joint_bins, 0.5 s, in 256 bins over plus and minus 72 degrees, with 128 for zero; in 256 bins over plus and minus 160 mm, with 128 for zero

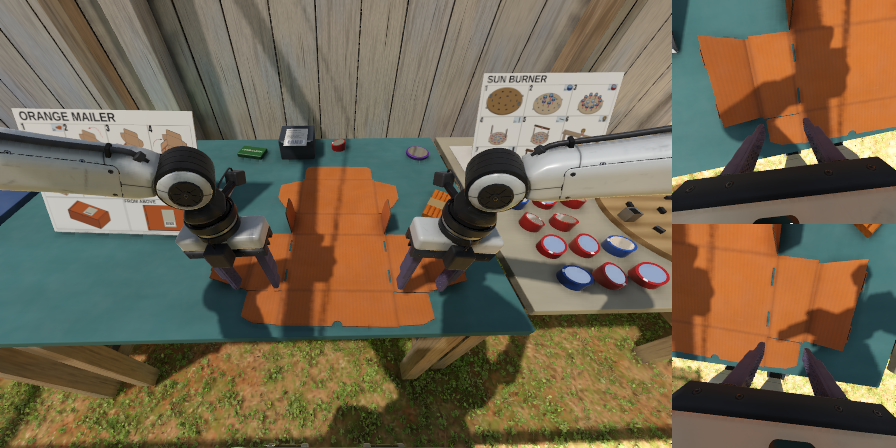R joints 110 44 -123 119 96 -62 70, 392 -171 63, 1 9 -100, -1 -100 -9, 70. L joints 110 42 -122 117 96 -62 69, 396 161 63, 1 -8 -100, -1 -100 8, 70. Torso joints 361. Base. Head 0 48. Camera 148 0 508, 67 0 -74, 0 -100 0

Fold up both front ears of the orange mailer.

118 128 124 131 113 134 136 139 118 128 124 131 113 134 137 139 128 128 128 128 128 128
